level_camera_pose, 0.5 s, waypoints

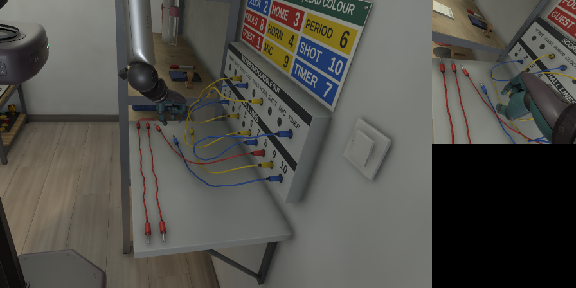R -94 461 905, 6 98 17, 53 -18 83, 12, tips 15 28 124, 15 66 125, 6 44 74, -10 40 66, -22 39 59. Base. Camera 607, 7 51 86, 99 -13 0
R476615476506598517553482583012t500500500i500500500m500500500r500500500l500500500 B500500500

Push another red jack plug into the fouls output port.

R465631513476586544583495555012r500500499
